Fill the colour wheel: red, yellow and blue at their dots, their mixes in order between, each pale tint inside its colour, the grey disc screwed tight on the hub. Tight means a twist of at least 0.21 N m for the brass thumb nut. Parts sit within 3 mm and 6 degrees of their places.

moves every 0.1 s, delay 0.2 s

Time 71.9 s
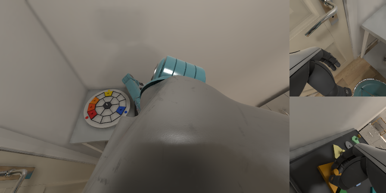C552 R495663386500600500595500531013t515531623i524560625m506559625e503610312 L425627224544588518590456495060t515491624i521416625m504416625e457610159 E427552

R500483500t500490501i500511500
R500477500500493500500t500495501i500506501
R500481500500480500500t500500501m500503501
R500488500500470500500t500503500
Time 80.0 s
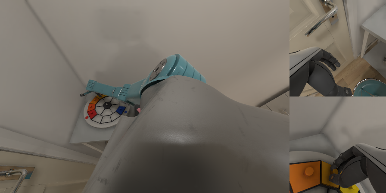C552 R407659378500600500467500594007t516533624i524556625m507555625e480595324 L425627224544588518590456495060t515491624i521416625m504416625e457610160 E427552

R501500500t500495500i500504501m500502500
R501490499t500489500i500512500m500510500
R504478498t500489500i500514500
R517473490500502500500t500496500i499508499
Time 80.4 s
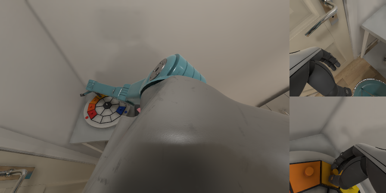C552 R407659378500600500467500594013t516531624i524559625m507558625e480595324 L425627224544588518590456495060t515491624i521416625m504416625e457610159 E427552

R532476481500505500500t500502500i499501500
R544485473500509499500i500497500
R551493468500513499500m500501500
R555499465500516500500e545519480
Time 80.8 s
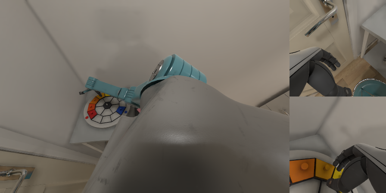C552 R414649374500600500470500595031t516523624i524571625m507568625e490601324 L425627224544588518590456495060t515491624i521416625m504416625e457610159 E427552

R556500465500516500500
R555501465499516499500
R555501465499516499500
R555501466500516499500
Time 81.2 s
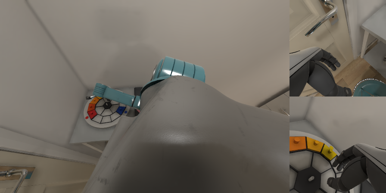C552 R436647360499600501489499599028t516525624i524568625m507568625e509610315 L425627224544588518590456495060t515491624i521416625m504416625e457610159 E427552

R556501466500516499500e540504471
R555501465499516499500e539501470
R555501465499516499500e539497467
R555501465500517499500e540493465
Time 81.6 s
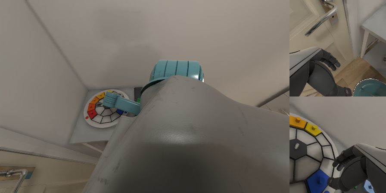C552 R459647345499600501512500599028t516525624i524568625m507568625e526613303 L425627224544588517590456495060t515491624i521416625m504416625e457610159 E427552

R555502465500516499500e540488464
R552504468500514499500e539485465
R546508472500511499500e536482469
R532515480500507499500
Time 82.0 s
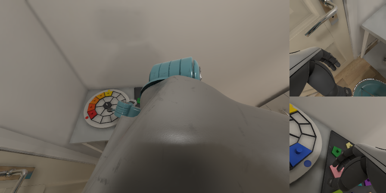C552 R482648330499600500534500594028t516525624i524568625m507568625e544610288 L425627224544588518590456495060t515491624i521416625m504416625e457610159 E427552

R518520488
R508515495
R503506498499501500500
hold
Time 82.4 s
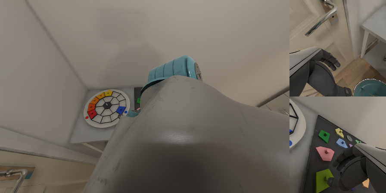C552 R496653322500600500544500590028t516525624i524568625m507568625e555604278 L425627224544588518590456495060t515491624i521416625m504416625e457610159 E427552

R499500500500500500500
hold
hold
R500509500e502500509
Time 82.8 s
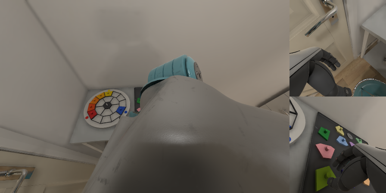C552 R497655321500600500545500589028t516525624i524568625m507568625e556603278 L425627224544588518590456495060t515491624i521416625m504416625e457610159 E427552

R500517501t499501500i500498500m500498500e503500517
R500520501t499504500i500496500m500496500e503500520
R500516500m500496500e502500518
R501509500t500504500i500496500m500496500e501500512
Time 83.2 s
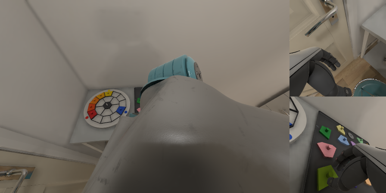C552 R497658321500600500545500589028t516525624i524568625m507568625e556603281 L425627224544588518590456495060t515491624i521416625m504416625e457610159 E427552

Rt500503500i500496500m500496500
R500501500t500503500i500496500m500496500
Rt500503500i500496500m500495500
R500500500t500503500i500496500m500495500
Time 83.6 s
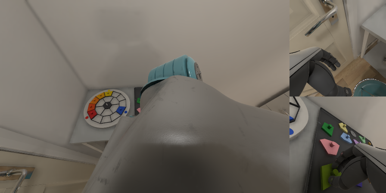C552 R497662321500600500545500589018t515530624i524563625m507563625e557603286 L425627224544588517590456495060t515491624i521416625m504416625e457610159 E427552

Rt500503500i500496500m500495500
Rt500503500i500496500m500495500
Rt500504500i500495500m500495500
Rt500501500i499500500m500499500
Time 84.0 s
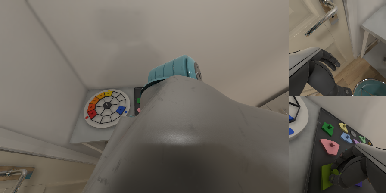C552 R497663321500600500545500589010t515533624i524558625m507557625e557603286 L425627224544588518590456495060t515491624i521416625m504416625e457610159 E427552

Rt500504499i499499499m500499499
Rt501509497i499497498m499498498
R500498500t501510496i499495498m499496497
R500490500t501509497
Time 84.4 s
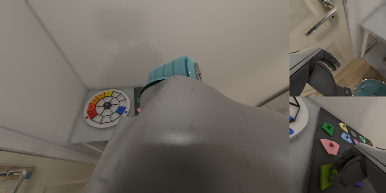C552 R497663321500600500545500589008t515534625i524557625m507555626e557603286 L425627224544588518590456495060t515491624i521416625m504416625e457610159 E427552

R499479500i499494498m500496498
R491468502500496500500t500505499i499496499m500498500
R479463504500490500500e490505516
R462469503500480500500t500506499i499495499e480510526
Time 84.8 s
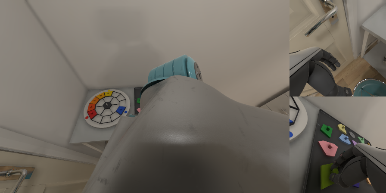C552 R497658321500600500545500589005t516536623i524557625m506554624e557603286 L425627224544588518590456495060t515491624i521416625m504416625e457610159 E427552

R447480501500471500500t500507498m500498499e471514520
R439490500500466500500t500508498e467514519
R437496499500464500500t501509497i498494497m500497498e467510526
R439499502500463500500i498494498m500497499e470505534
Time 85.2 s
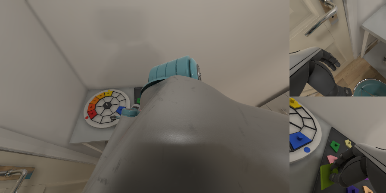C552 R482646322500600500519500598005t515536624i524556626m506554625e550607294 L425627224544588517590456495060t515491624i521416625m504416625e457610159 E427552

R443500506500464500500t501509497i498493498m500496499e473500537
R450500512499464501500e480494541
R456500518499464501500e486488544
R464500526499463501500e492481549
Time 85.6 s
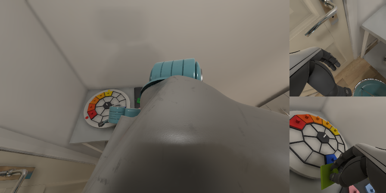C552 R456645323501600501468500595004t515536624i524557626m506554625e536610307 L425627224544588518590456495060t515491624i521416625m504416625e457610159 E427552

R471500534499464501500e497473552
R479501542499464501500e502463555
R486500548499464501500e503455555
R493500552499465501500
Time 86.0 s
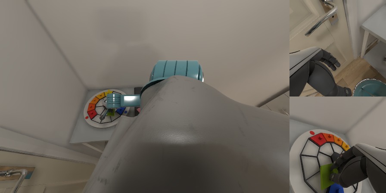C552 R441645334501600501424501565004t515536624i524556626m506553625e532602327 L425627224544588517590456495060t515491624i521416625m504416625e457610159 E427552

R498499555498467501500
R500499554498470501500
R501500552499474501500
R502502549500477501500
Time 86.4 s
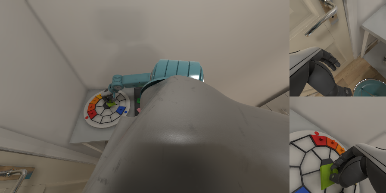C552 R437645357502600500401502514004t515536624i524556626m506553625e530578351 L425627224544588518590456495060t515491624i521416625m504416625e457610159 E427552

R500508547501479501500
R498515543500482501500
R497520528500488501500
R498522512
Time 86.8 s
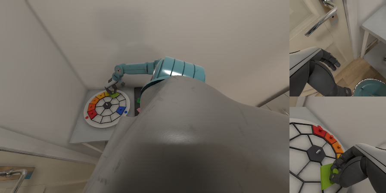C552 R438647375501600500401501485004t515536624i524556626m506553625e522577353 L425627224544588518590456495060t515491624i521416625m504416625e457610159 E427552

R500517503501498499500
hold
R500502500501500500500
hold
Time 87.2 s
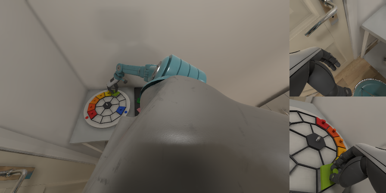C552 R437654382500600499404500473004t515536624i524556626m506553625e510582350 L425627224544588517590456495060t515491624i521416625m504416625e457610159 E427552

hold
R500502501
R499506501500499500500
R499507500
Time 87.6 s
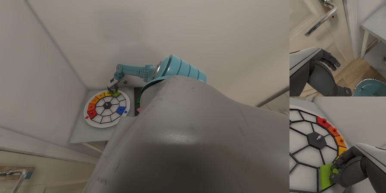C552 R437655382500600500404500473004t515536624i524556626m506553625e510583349 L425627224544588518590456495060t515491624i521416625m504416625e457610159 E427552

R500507500
R500506500
R500505500
Rt500509498i498492497m500498499
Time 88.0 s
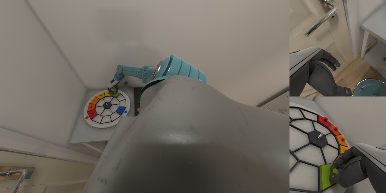C552 R437658383500600500404500473004t515536624i524556626m506553625e508584348 L425627224544588518590456495060t515491624i521416625m504416625e457610159 E427552

hold
hold
Rt500505499i499497499m500499500
Rt500500499i500501500m500499500
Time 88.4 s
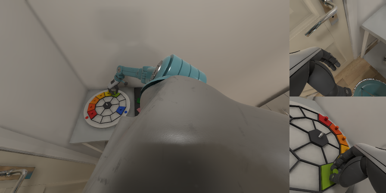C552 R436659383500600500404500473004t515535624i524556626m506553625e507584348 L425627224544588518590456495060t515491624i521416625m504416625e457610159 E427552

Rt500499500m500501500
Rt500498500i500502500m500502500
Rt500498500i500503500m500503500
Rt500497500i500503500m500503500
Ri500503500m500503499
Rt501497499i500503500
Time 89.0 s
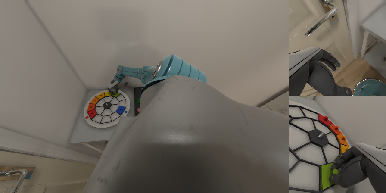C552 R436659383500600500404500473008t515533624i524558626m506555625e507584348 L425627224544588518590456495060t515491624i521416625m504416625e457610159 E427552

Rt501497500m500501500
Ri500503501
R500494500t500494500i500510500m500508500
R501482499t500492500i500513500m500510500
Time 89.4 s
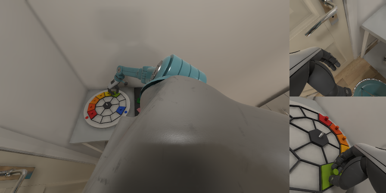C552 R437659383500600500404500473014t515530624i523560625m506558625e507584348 L425627224544588518590456495060t515491624i521416625m504416625e457610159 E427552

R505476491500504500500t500495500i500508499
R511479476500509500500t500499500i500501500
R515484464500513500500
R514489457499518500500e544479506
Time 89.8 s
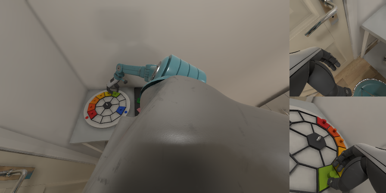C552 R437653381500600500403500475030t515524624i523571625m506567625e514582350 L425627224544588518590456495060t515491624i521416625m504416625e457610159 E427552

R513494452499521500500e537493496
R513497449498523501500e535513483
R518498450499527501500e536530469
R523499455500531500500e534540456
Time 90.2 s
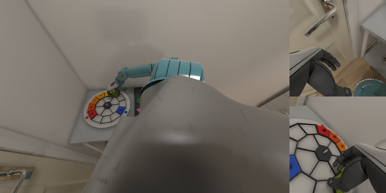C552 R443648364501600501400501499029t515525624i523569625m506568625e533575352 L425627224544588518590456495060t515491624i521416625m504416625e457610159 E427552

R528499468500534500500
R533499482500536500500
R540500500500536500500
R545501516500535500500
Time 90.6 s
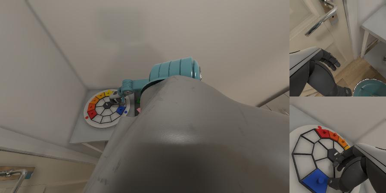C552 R453647346500600500409500540028t515525624i523569625m506568625e547589335 L425627224544588518590456495060t515491624i521416625m504416625e457610159 E427552

R548502531500534499500
R549503540500533499500
R547506542500531499500
R543510538500527499500
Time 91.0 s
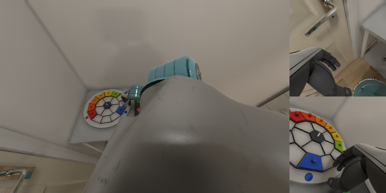C552 R471647351499600500440500580028t515525624i523569625m506568625e558595317 L425627224544588518590456495060t515491624i521416625m504416625e457610159 E427552

R532516526500518499500e502502491
R520520514500509499500
R509515506
hold
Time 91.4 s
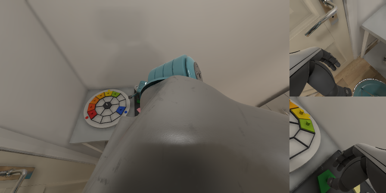C552 R488650366499600500474500597028t515525624i523569625m506568625e561596310 L425627224544588518590456495060t515491624i521416625m504416625e457610159 E427552

hold
hold
hold
hold
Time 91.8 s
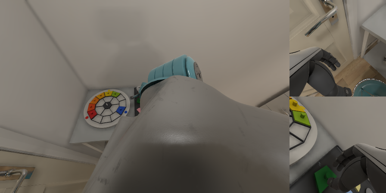C552 R491654368500600500477500597028t515525624i523569625m506568625e561596309 L425627224544588518590456495060t515491624i521416625m504416625e457610159 E427552

R499510500
R499518500t500502500i500498500m500498500
R500520500t500504500i500495500m500496500
R500516500
R500510500t500503500i500495500m501496500
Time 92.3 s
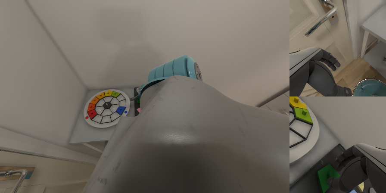C552 R491659368500600500477500597027t515526624i523568625m506567625e560597309 L425627224544588518590456495060t515491624i521416625m504416625e457610159 E427552

R500504500t500503500i500495500m501496500
Ri500495500m500496500
Rt500503500i500495500m500495500
Rt500503500i500495500m500495500
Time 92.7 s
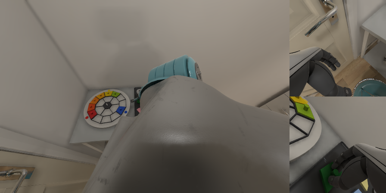C552 R491663368500600500477500597017t515530624i523562625m507562625e559599308 L425627224544588518590456495060t515491624i521416625m504416625e457610159 E427552

Ri500495500m500495500
Rt500503500i500495500m500495500
Rt500499500i500494500m500495500
Rt500502499i500499499m500499499
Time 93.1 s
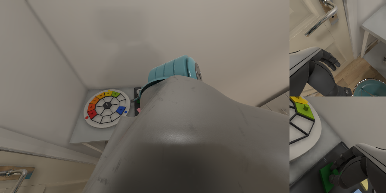C552 R491663368500600500477500597009t516532624i524556626m507557625e559599308 L425627224544588518590456495060t515491624i521416625m504416625e457610159 E427552

Rt500506498i499498498m500499498
Rt501512497i499498498m499498498
R500498500
R500489500t501509498i499496499m499496499
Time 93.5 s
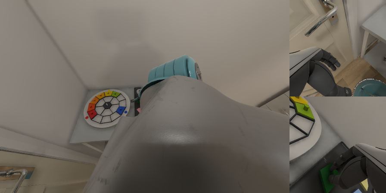C552 R491663368500600500477500597007t515533624i524554625m507555625e559599308 L425627224544588518590456495060t515491624i521416625m504416625e457610159 E427552

R499479500i499495498m500495498
R492468501500495500500t500507498
R481462502500487500500e505484527
R462468505500477500500e495482543
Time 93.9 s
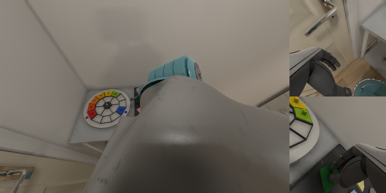C552 R490657368500600500476500597005t516535624i524554625m506555625e560598308 L425627224544588518590456495060t515491624i521416625m504416625e457610159 E427552

R445479507500469499500
R436491508500465500500
R435500508499465500500
R443510507499469500500
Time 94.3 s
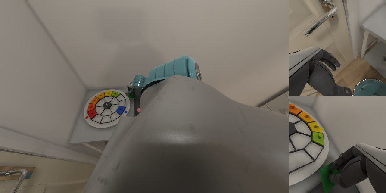C552 R472645370501600500443500582005t516535624i524554625m506555625e557591324 L425627224544588517590456495060t515491624i521416625m504416625e457610159 E427552

R454517507500475501500
R473522505500485501500
R489522502500494501500
R498515499
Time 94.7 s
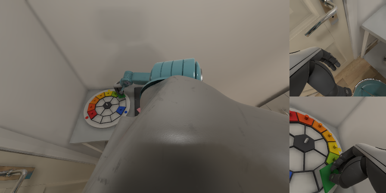C552 R451650373501600500415501553005t516535624i524554625m506555625e541586341 L425627224544588517590456495060t515491624i521416625m504416625e457610159 E427552

R500506499
hold
hold
R499504500500497501500
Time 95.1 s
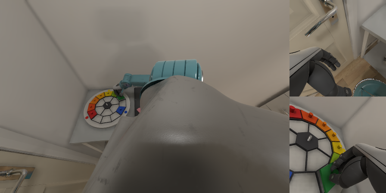C552 R449655373500600500414500550005t516535624i524554625m506555625e537588341 L425627224544588518590456495060t515491624i521416625m504416625e457610159 E427552

R499507500500495501500
R499508500500496500500
R499507500
R500506500
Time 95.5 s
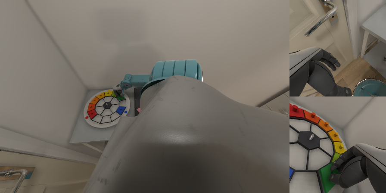C552 R449657373500600500411500547005t516535624i524554625m506555625e537588342 L425627224544588518590456495060t515491624i521416625m504416625e457610159 E427552

R500505500
hold
hold
Rt500506498i499497499m500497498
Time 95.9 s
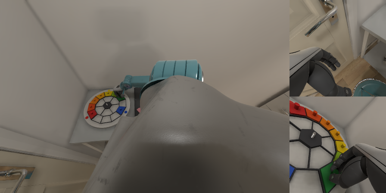C552 R449659373500600500411500546005t516534624i524554625m506555625e536589342 L425627224544588518590456495060t515491624i521416625m504416625e457610159 E427552

Rt500502500i500499500m500499500
Rt500499500i500501500m500501500
Ri500502500m500501500
Rt500498500i500502500m500502500
Rt500497500i500503500m500503500
Rt500497500i500503500m500503500
Rt500497500i500503500
R501499500t500496500i500503500m500502500
R502489500t500490500i500512500m500510500
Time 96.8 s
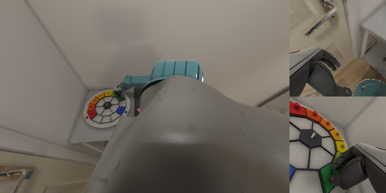C552 R449659373500600500411500546011t515532624i524557625m506559625e536589341 L425627224544588518590456495060t515491624i521416625m504416625e457610159 E427552

R505478500
R521474498t500496501i500507501
R538476497500498500500t500501501m500502501
R553484496500496500500
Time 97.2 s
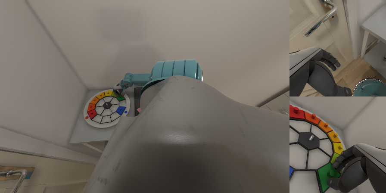C552 R451653373500600500411500546030t515523624i524568625m506568625e539586343 L425627224544588518590456495060t515491624i521416625m504416625e457610159 E427552

R561493495500495500500
R564498492499496500500
R564500487499496500500e546477472
R562500480500495499500e545491457
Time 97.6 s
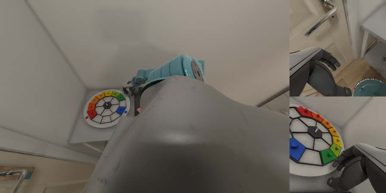C552 R473647371500600500409499541029t515525625i524568626m506569626e557573342 L425627224544588518590456495060t515491624i521416625m504416625e457610159 E427552

R560500473500495499500e543498446
R557501466500495500500e538500439
R552502462500495500500e531502434
R547504461500496499500e522506431
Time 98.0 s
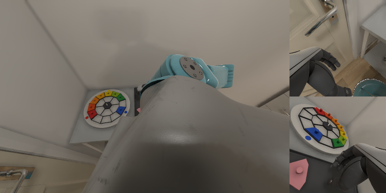C552 R499647361500600500406500535028t515525625i524568626m506568626e575567326 L425627224544588518590456495060t515491624i521416625m504416625e457610159 E427552

R541507464500496499500e512509434
R530515475e502513452
R517520486e495517470
R508516495e495513486
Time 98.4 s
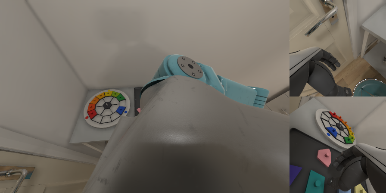C552 R518649346500600501404500529028t515525625i524568626m506568626e585569297 L425627224544588518590456495060t515491624i521416625m504416625e457610160 E427552

hold
hold
hold
R500509500
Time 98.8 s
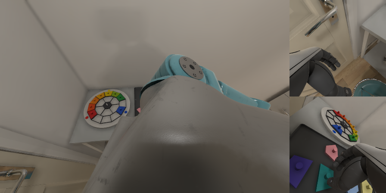C552 R521654343500600500404500529028t515525625i524568626m506568626e584574289 L425627224544588517590456495060t515491624i521416625m504416625e457610159 E427552

R500518500t500504500i500496500m500496500
R500520500t500503499i500498499m500498499
R500516500t500507499i500496499m500496499
R500510500t500504500i500495500m500495500
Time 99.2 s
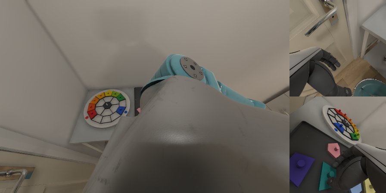C552 R521659343500600500404500529025t515527625i524566626m506567626e583575290 L425627224544588518590456495060t515491624i521416625m504416625e457610159 E427552

Ri500497500
Rt500502500i500496500m500495500
Rt499504500i500495500m500494500
Rm500495500
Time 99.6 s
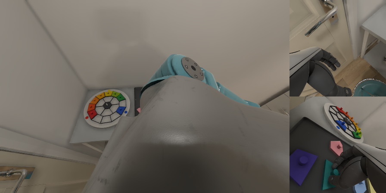C552 R521663343500600500404500529015t516531624i524562625m506561626e581578290 L425627224544588518590456495060t515491624i521416625m504416625e457610159 E427552

Rt500504500i500495500m500495500
Rt500502500i500495500
Rt500501500i500498500m500499499
Rt500505498i499499499m500498498
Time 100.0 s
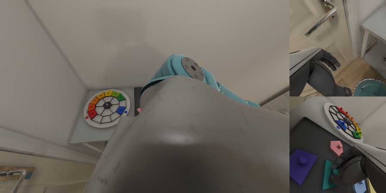C552 R521663343500600500404500529008t515534625i524557626m506556626e581578290 L425627224544588518590456495060t515491624i521416625m504416625e457610159 E427552

Rt501509497i499498498m500496498
Rt501512496i499496498m500495498
R500498500t501510497
R500490500
